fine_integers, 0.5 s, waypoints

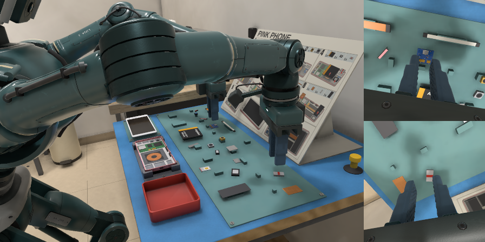R 548 -308 57, 1 -1 -100, 28 96 -1, 25. L 538 -1 40, 2 1 -100, -5 -100 -2, 16. Base. Camera 222 -735 376, 26 88 -40, 95 -31 -9
54832,-30764,5716,4479,31011,-112,2455,53806,-118,3955,-31249,856,-255,1641,0,0,0

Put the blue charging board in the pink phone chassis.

54812,-30767,5719,4329,31056,-98,2454,54063,-5,3485,-31274,-27,-327,1641,-54,-12,0
